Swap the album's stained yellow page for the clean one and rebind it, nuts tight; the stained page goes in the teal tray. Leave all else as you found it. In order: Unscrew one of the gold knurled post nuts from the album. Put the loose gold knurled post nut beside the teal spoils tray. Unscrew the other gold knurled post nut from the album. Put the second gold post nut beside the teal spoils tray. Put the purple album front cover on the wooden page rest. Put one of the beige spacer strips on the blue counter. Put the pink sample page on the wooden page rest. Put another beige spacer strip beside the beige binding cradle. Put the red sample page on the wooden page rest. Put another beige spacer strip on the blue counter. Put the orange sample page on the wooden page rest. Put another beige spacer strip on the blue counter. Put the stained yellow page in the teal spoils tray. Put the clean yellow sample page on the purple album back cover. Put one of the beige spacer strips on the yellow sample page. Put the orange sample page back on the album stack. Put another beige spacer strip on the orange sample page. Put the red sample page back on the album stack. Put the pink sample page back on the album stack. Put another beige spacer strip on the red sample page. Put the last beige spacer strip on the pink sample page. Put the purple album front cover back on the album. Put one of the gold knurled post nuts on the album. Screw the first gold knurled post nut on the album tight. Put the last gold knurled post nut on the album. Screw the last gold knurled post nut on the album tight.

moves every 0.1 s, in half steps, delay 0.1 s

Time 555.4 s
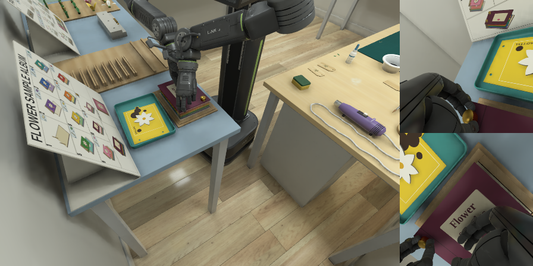C550 R486621406549521416489598518018t513524604i520555605m505554605r492534556l482533550e432582503 L487627386500600500509500600012t512471603i520447604m505446604r492466549l482466544e553550387

Lr500499499
Lm500504499
Li499502499r500499499
Rm500509502 Lt502489497r500499499
hold
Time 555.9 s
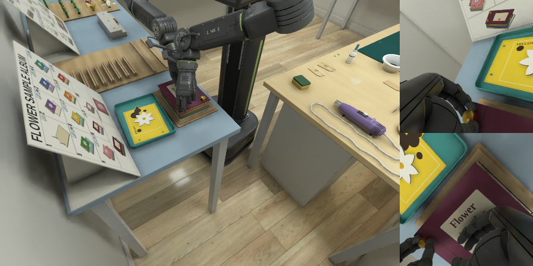C550 R486620406549521416489598518017t513524604i520555605m505554605r492534556l482533550e432582503 L487627386500600500508500600011t512471603i519447604m505446604r492464547l482465543e553550388

hold
L499498498500508500500e502486499
L499498498500548500500e525472495
L500500500500594500500
L500500500500632500500i500502500e603488494
